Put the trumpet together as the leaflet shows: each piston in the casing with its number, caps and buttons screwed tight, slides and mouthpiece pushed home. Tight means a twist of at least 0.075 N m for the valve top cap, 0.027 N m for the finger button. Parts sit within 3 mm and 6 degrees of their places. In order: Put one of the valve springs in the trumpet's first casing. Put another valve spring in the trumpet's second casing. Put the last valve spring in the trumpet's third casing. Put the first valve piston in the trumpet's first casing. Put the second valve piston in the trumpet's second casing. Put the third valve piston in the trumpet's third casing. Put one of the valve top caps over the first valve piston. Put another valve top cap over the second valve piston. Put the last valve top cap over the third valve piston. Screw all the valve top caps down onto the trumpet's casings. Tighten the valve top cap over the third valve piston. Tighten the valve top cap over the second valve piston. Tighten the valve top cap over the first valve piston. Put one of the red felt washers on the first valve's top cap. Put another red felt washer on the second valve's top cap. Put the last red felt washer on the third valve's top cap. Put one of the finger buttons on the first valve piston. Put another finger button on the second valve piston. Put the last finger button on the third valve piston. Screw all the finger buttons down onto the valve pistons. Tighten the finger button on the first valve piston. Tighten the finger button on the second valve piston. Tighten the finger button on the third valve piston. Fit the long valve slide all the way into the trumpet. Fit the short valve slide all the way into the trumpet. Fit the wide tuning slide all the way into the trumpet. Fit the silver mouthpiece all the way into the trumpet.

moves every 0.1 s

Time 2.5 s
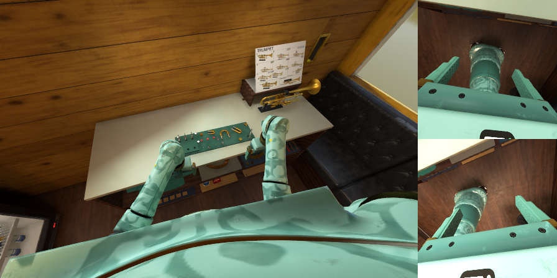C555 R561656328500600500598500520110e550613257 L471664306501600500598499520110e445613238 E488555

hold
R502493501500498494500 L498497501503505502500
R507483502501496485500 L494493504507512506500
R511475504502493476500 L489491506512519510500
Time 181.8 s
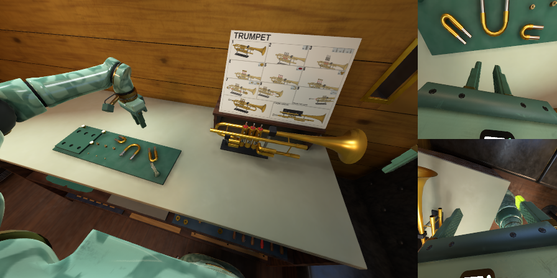C548 R607575273500600500526500403110e637540210 L427608362502600500420502560025e390545299 E515548

L439512513501483501500
L440514512500482500500
L445517511500483500500
L465522507501488501500
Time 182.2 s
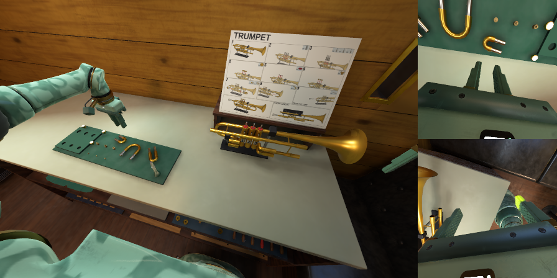C548 R607575273500600500526500403110e638540210 L402615367502600500407502537025e388548296 E515548

L487524503501494501500
L499515501
L501505500500499501500
hold
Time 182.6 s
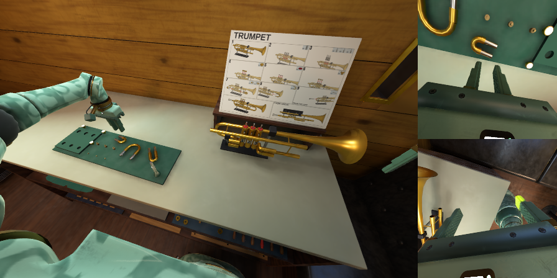C548 R607575273500600500526500403110e637540210 L398621368501600500405501531025e389551297 E515548

hold
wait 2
L500499500
L501499501
hold
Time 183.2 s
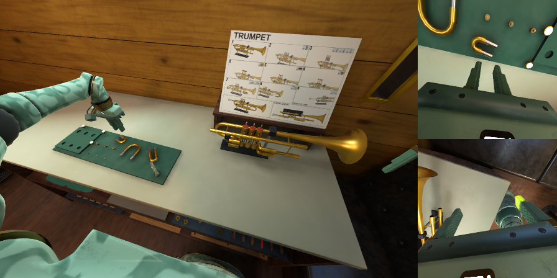C548 R607575273500600500526500403110e637540210 L399621368501600500405501531025e390551297 E515548

hold
hold
B500502500
B500509500
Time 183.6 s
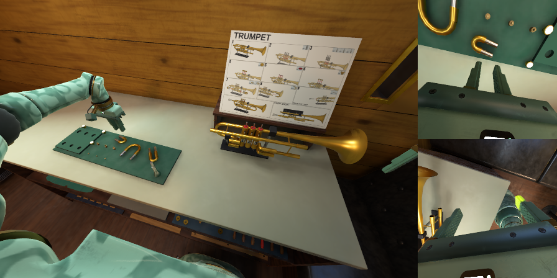C548 R606575273500600500526500403110e637540210 L399621368501600500405501531025e390551297 E515548

B500519500
B500529500
B500538500
B500545501
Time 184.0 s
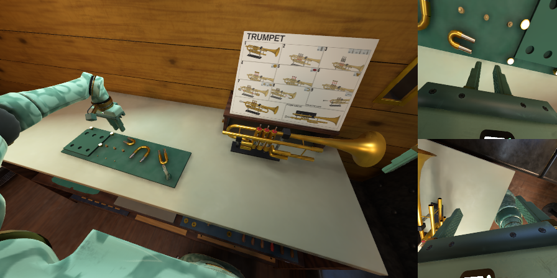C548 R607575273500600500526500403110e639540210 L399621368501600500405500531025e392551297 E515548

B500550501
B500552500
B500553500
B500552500
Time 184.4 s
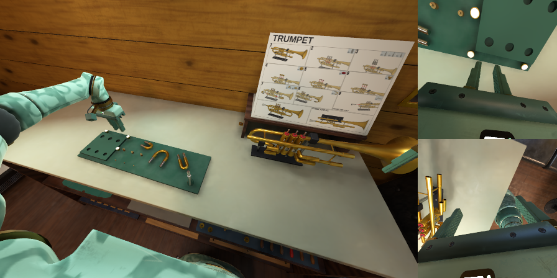C548 R607575273500600500526500403110e637540210 L399621368501600500405501531025e390551297 E515548

B500548500
B499543501
B499535501
B500527500
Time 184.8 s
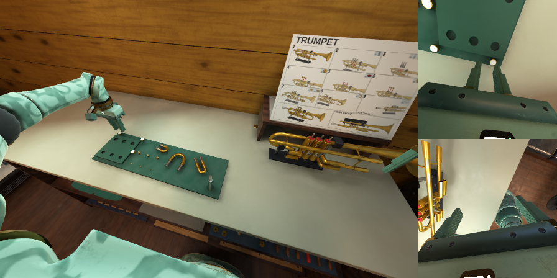C548 R607575273500600500526500403110e639540210 L399621368501600500405501531025e392551297 E515548

B500517500
hold
hold
L502499499
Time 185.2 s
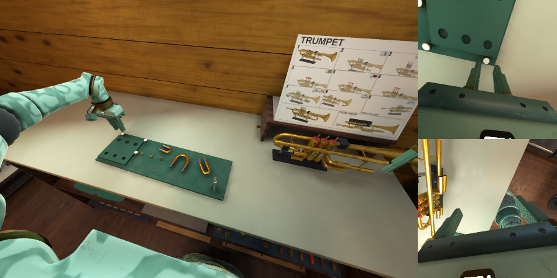C548 R607575273500600500526500403110e637540211 L399621368501600500405501531025e389551297 E515548

L503505499
L503511500
L503512500
L502511499
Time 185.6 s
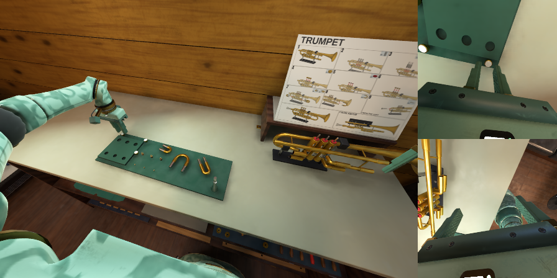C548 R607575273500600500526500403110e637540210 L400626368501600500405501531025e391552298 E515548

L501509499
L500508499
L500505500
L500501500500500500485
